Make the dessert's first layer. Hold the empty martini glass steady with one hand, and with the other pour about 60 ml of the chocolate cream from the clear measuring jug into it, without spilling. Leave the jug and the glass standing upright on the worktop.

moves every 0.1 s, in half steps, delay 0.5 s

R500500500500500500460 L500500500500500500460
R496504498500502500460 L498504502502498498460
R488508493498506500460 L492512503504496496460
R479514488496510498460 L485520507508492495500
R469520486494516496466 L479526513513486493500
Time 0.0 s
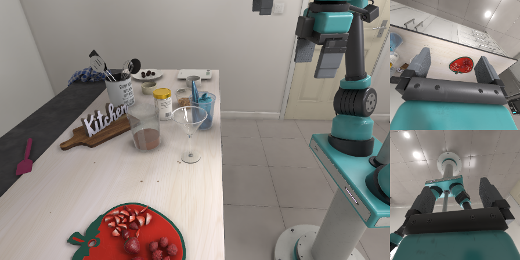C533 R560530486500600501498499600094 L564545378499600499503499400094

R459528481492520495500 L473534514517482491500
R454534477490524495500 L469542518521480487500
R450534474490528495500 L469542518523478486500
R448536474490530495500 L469542518523476486500
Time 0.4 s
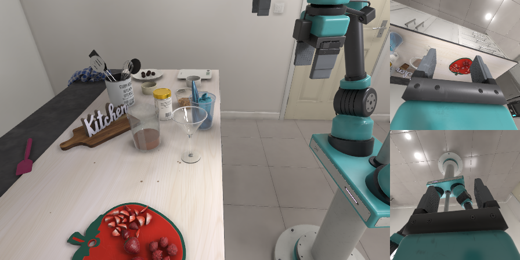C533 R557532485500600499502501600065 L563547379502600503506503400064

R448536472488530495500 L469540518525476488500
R450536474488528495500 L469538518523476488500
R450534474490530495500 L469540516523476486500
R450534474490530495500 L469538516525476486500
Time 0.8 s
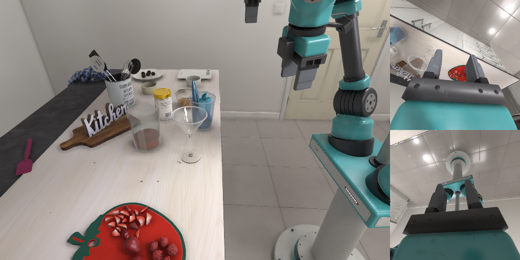C533 R548539480503600492520507598040 L556556383509598518522516404050

R452532474488530495500 L471536516523476486500
R452532476488528495500 L471534516523478488500
R452532476488530495500 L471534516523478488500
R452534476490530495500 L471534516525476486500
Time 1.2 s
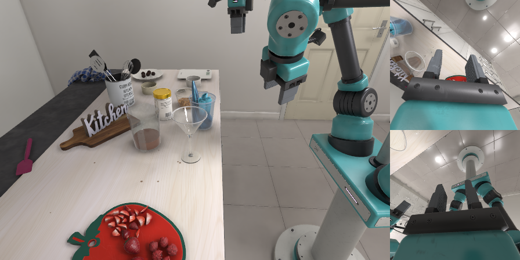C533 R537546475504599484539513591040 L550564386514593535539528412050

R452532476490530495500 L471534516525476486500
R454532475488530495500 L469532514523476486500
R454530477488530495500 L471530514523476486500
R452532476488530495500 L469532514523476488500
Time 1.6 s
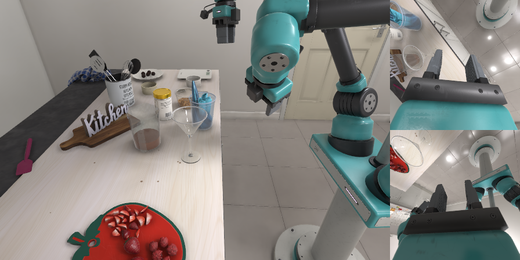C533 R527553469504597475559518578040 L544572390515583554557537427050

R454530477488528495500 L471532514523478488500
R454530477490528495500 L469532514523476486500
R452532476490530495500 L469534512523476486500
R451532478488530495500 L469532514525476486500
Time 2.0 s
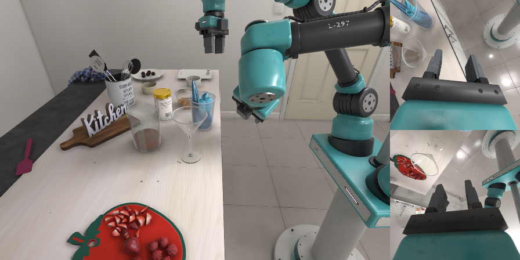C533 R516560464501594467577521561040 L537579393512570570573541446050

R451532478488530495500 L467534514525476486500
R452532476490530495500 L469532512523476488500
R450532474490530495500 L467534512523476488500
R450532476488530495500 L467534512523478488500
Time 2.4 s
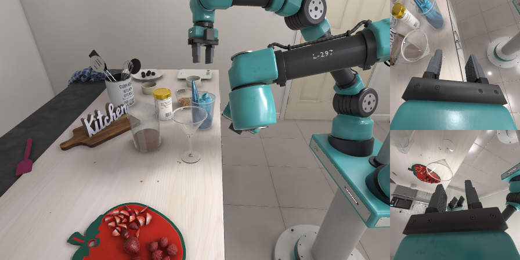C533 R506567459496591460589522541040 L530586396505555583586540468050

R448534476488530495500 L465536512523476486500
R448534476488530495500 L465536512523476486500
R448534476490528495500 L465538514523476488500
R446536476490528495500 L463538513523476488500
